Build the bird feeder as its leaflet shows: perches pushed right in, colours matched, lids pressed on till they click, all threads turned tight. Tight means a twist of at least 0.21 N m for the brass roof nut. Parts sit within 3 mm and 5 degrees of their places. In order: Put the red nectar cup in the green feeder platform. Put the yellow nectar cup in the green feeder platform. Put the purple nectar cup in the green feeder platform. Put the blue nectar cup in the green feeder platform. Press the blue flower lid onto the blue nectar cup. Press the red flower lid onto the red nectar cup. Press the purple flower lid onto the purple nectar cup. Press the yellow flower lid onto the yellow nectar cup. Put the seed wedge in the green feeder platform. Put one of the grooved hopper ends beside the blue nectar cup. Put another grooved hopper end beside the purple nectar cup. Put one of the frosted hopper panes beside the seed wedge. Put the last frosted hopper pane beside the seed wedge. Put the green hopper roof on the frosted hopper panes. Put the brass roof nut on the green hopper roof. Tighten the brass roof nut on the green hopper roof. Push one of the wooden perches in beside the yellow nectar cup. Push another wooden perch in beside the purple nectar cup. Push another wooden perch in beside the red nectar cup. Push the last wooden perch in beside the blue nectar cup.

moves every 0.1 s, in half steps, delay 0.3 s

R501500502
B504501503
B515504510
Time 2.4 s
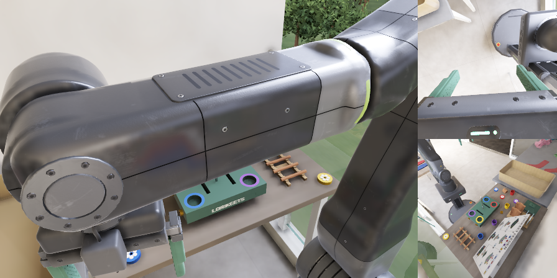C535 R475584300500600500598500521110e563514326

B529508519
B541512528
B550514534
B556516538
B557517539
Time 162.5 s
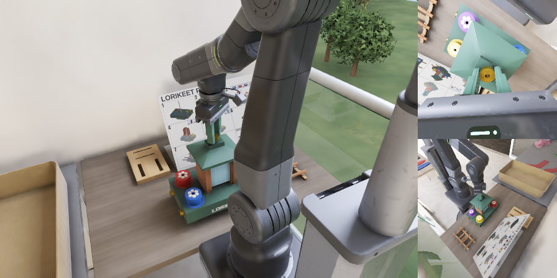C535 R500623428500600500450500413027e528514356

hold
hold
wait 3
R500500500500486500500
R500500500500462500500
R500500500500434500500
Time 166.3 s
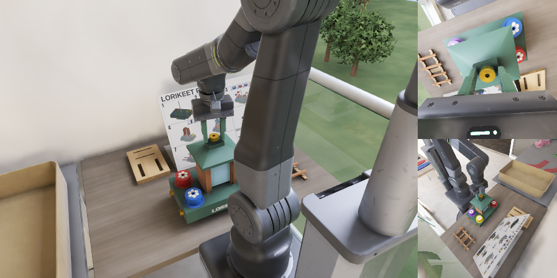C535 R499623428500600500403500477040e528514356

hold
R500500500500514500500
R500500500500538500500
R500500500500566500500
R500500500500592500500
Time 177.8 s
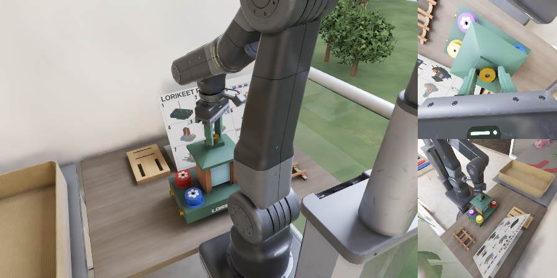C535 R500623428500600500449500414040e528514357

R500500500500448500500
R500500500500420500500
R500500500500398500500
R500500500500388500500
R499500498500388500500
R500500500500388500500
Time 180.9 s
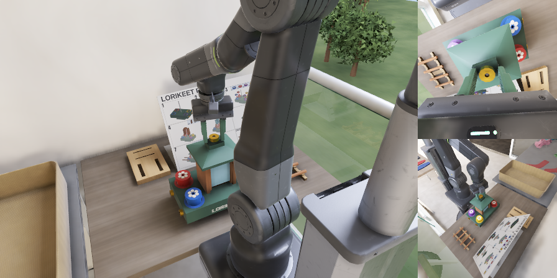C535 R499623428500600500402500480040e528514356

hold
R500500500499504498500
R500500500499526498500
R500500500500552500500
R500500500500580500500
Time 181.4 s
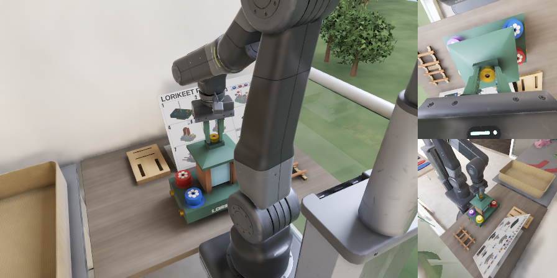C535 R499623428499600500403499475027e528514356

R500500500500602500500
R500500500500612500500
R500500500500612500500
R500500500500612500500
R500500500500612500500
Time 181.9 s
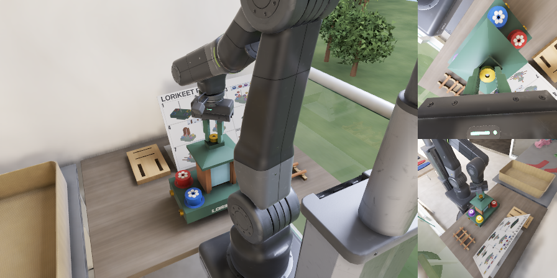C535 R499623428500600500408500540027e528514356

R502500499500612500500
R502500499500614500500
R502500499500614500500
R502500499500612500500
R502500499500612500500
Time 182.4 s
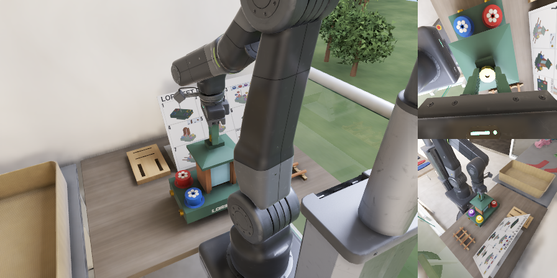C535 R499623428500600500489500599027e528514356

R502500499500612500500
R502500499500614500500
R502500499500614500500
R501500497500612500500
R501500497500612500500
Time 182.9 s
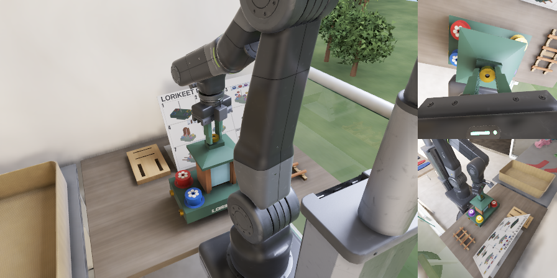C535 R499623428500600500581500559027e528514357

R501500497500612500500
R499500498500612500500
R499500498500614500500
R499500498500614500500
R499500498500612500500
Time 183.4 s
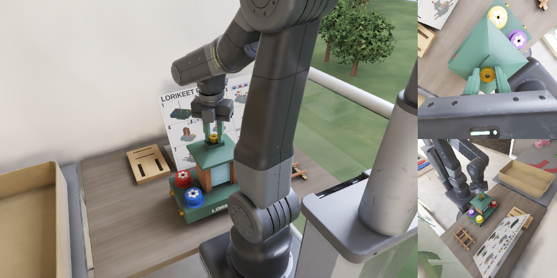C535 R500623428500600500591500460027e528514357

R499500498500612500500
R499500498500612500500
R499500498500610500500
R500500500500592500500
R500500500500568500500
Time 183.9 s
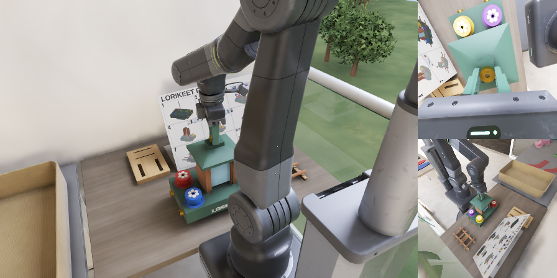C535 R500623428500600500510500401027e528514357

R500500500500538500500
R500500500500514500500
hold
hold
R500500500500500500513
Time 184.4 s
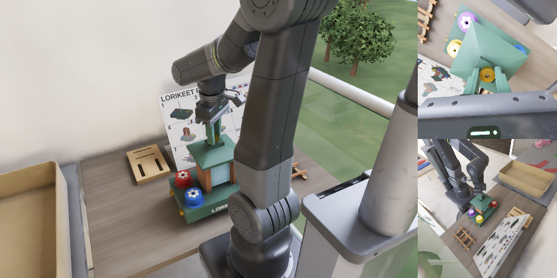C535 R500623428500600500450500414027e528514357

hold
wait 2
R500500500500496500500
R500498500500474500500
R500498500500446500500
R500500500500418500500
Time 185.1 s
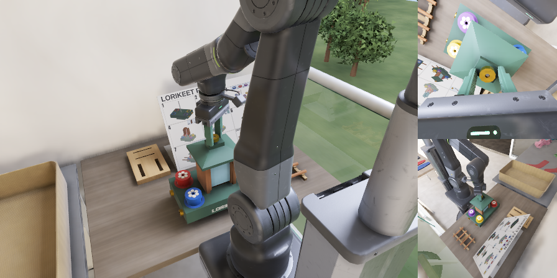C535 R500624428500600500449500414040e528514357

R500500500500398500500
R500500500500388500500
R500500500500386500500
R500500500500386500500
R500500500500386500500
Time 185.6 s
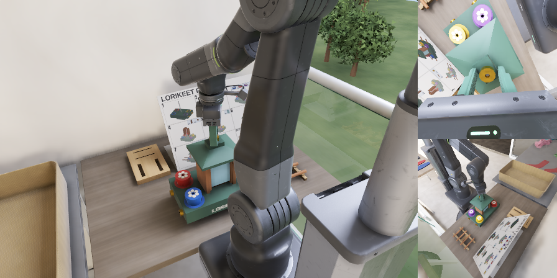C535 R500623428500600500494500400040e528514357

R500500500500386500500
R500500500500386500500
R500500500500386500500
R500500500500386500500
R500500500500386500500
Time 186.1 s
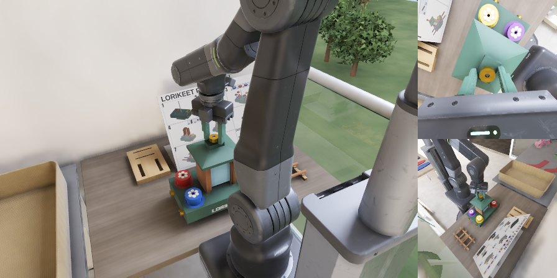C535 R499623428500600500589500455040e528514357

R500500500500386500500
R500498500500388500500
R500498500500388500500
R500500500500386500500
R500500500502386499500
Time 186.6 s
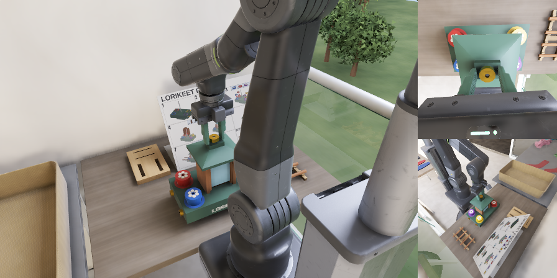C535 R499624428500600500588500547040e528514357

R500500500502386499500
R501500497500386500500
R500500500500386500500
R500500500500390500500
R500500500500408500500
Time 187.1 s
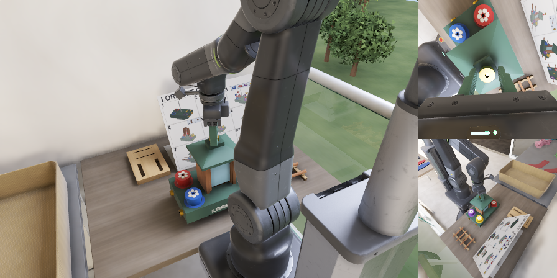C535 R499623428500600501492499600040e528514356

R500500500500430500460
R500500500500462500500
R500500500500486500500
hold
hold
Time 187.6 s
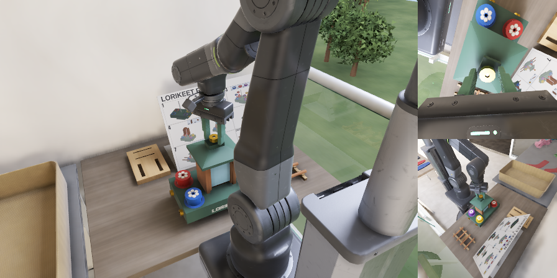C535 R499623428500600500420500560040e528514357

hold
R500500500500506500500
R500500500500526500500
R500500500500552500500
R500500500500582500500
R500500500500602500500
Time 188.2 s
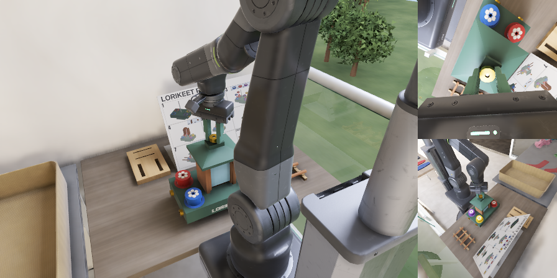C535 R499624428500600500414500551027e528514357

R500500500500612500500
R500500500500614500500
R500500500500612500500
R500500500500612500500
R500500500500614500500
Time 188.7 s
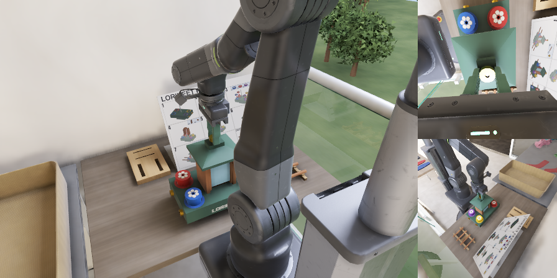C535 R499624428500600500474500597027e528514357

R500500500500614500500
R500500500500614500500
R500500500500614500500
R500500500500612500500
R500500500500612500500
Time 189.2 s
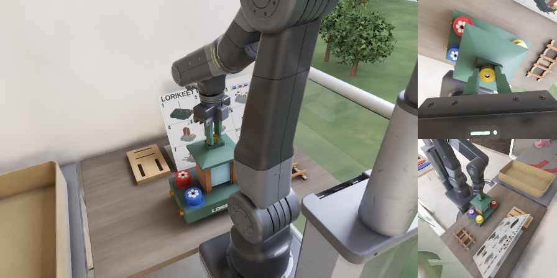C535 R499624428500600500571500570027e528514357

R500500500500614500500
R500500500498614501500
R500500500498614501500
R500500500500610500500
R500500500500592500500
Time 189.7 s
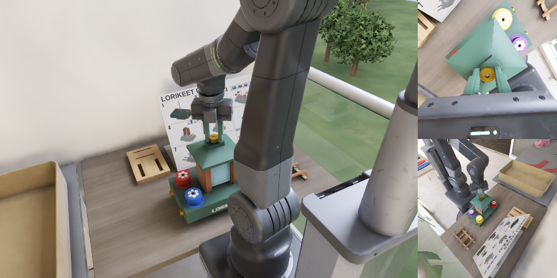C535 R499624428500600500599500483027e528514357

R500500500500570500500
R500500500500540500500
hold
hold
R500500500500502500517
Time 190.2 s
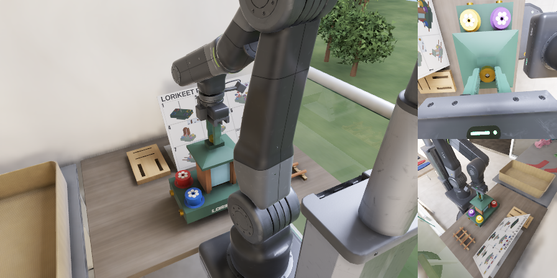C535 R499624428500600500540500408027e528514357

hold
hold
R500500500500502500500
hold
hold
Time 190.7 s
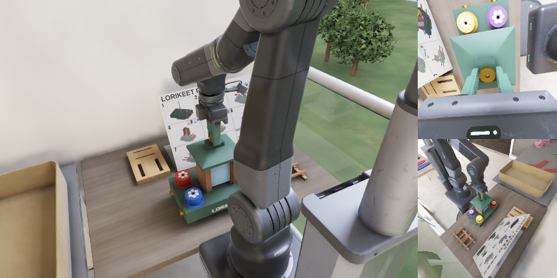C535 R499624428500600500535500406032e528514357

R502482499
R505464502500496500486
R527458512502472499500
R552462523503448497500
R566472532505432496500
R570482535505426496500
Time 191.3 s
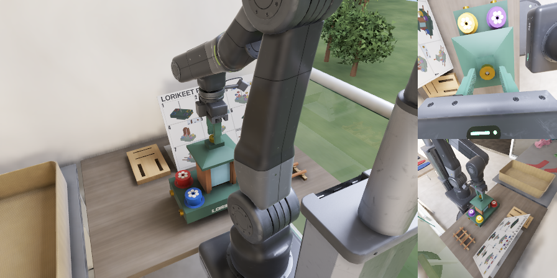C535 R500620428500600500535500406044e529514355

R570500535505422496500
R565520533505422498500
R559540531507422501500
R557554530508422503500
R554560529508422503500
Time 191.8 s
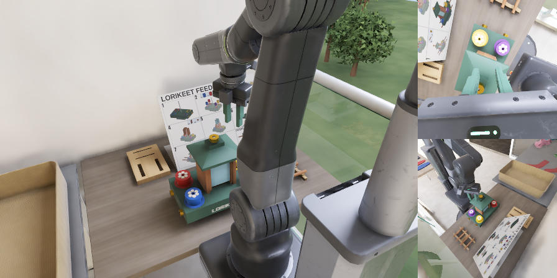C535 R516614436501600504582501443030e528514353

R553562527506422504500
R552564525506422504500
R552564525508422503500
R552562525508422503500
R552562525507422506500
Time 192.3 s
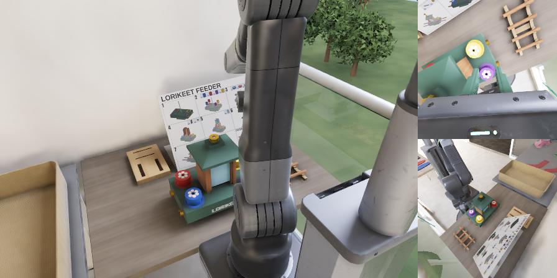C535 R531628444493599508599506512030e525514366

R554562524507422506500
R553562522508422503500
R553560522508422503500
R552560523508424503500
R553562521506424504500
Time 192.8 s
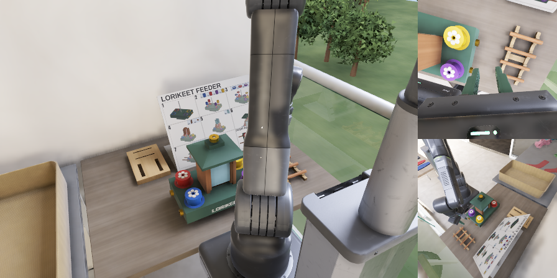C535 R546645451482598505565508575030e531518391

R553560521506422504500
R550556520507426506500
R545550518506436504500
R533536512505454502500
R518522507504470500500
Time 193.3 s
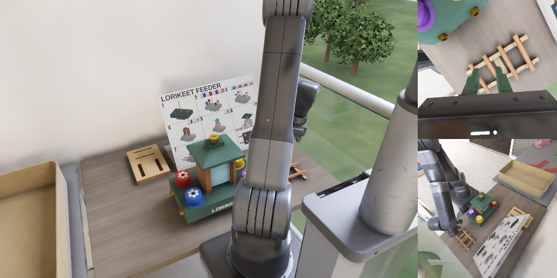C535 R560662458477597496499504600030e543530414

R509510500
R502502499502496499500
hold
hold
hold
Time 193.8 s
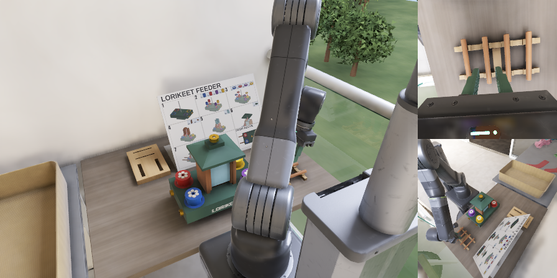C535 R568671461477597490462500592030e549538424

hold
R498498496
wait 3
R497504497500498500500
R495514498
R495530498500498500500
R495542498
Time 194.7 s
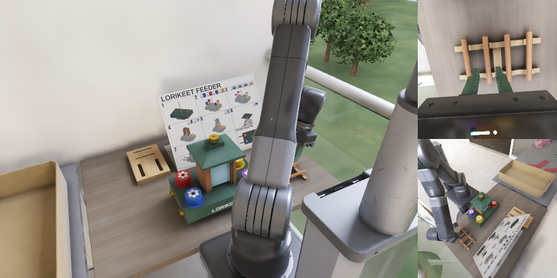C535 R568671461477597491462500592030e549537424

R497542499
R499534498
R499518498
hold
hold
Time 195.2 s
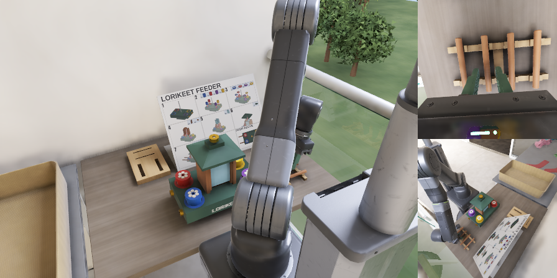C535 R567679461477597490460500592030e550542429

R499498498500500500470
hold
hold
hold
hold
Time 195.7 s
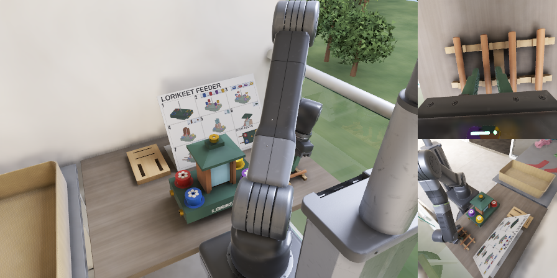C535 R567682461477597490460500592029e551544431

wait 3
R495472498
R485444500
R455438502500498500500
R426448506
R420456507500498500500
R431462506500498500500
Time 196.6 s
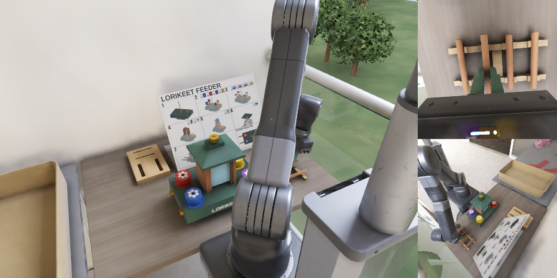C535 R566676461477597490461500592011e549540427

R451474504
R468484501
R484492498
R495496498
hold
